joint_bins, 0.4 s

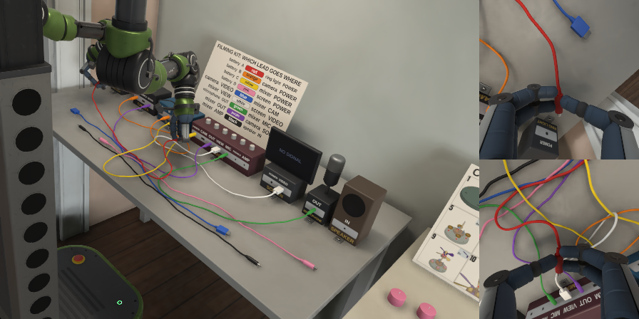R joints -25 -11 93 -24 -112 -42, 324 -148 72, 0 4 -100, 44 90 4, 4, tips 0 -11 127, 12 9 130, -12 10 130. L joints 2 -12 92 -40 -102 -59, 332 312 71, -1 10 -99, -54 84 9, 3, tips 0 10 126, 12 -10 130, -12 -11 130. Torso joints 816. Base. Camera -512 -999 742, 70 51 -50, 66 -73 18

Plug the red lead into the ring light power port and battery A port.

86 156 101 134 126 137 0 128 128 128 128 128 128 128 128 128 143 132 120 112 166 93 0 128 128 128 128 128 128 128 128 128 128 128 128 128
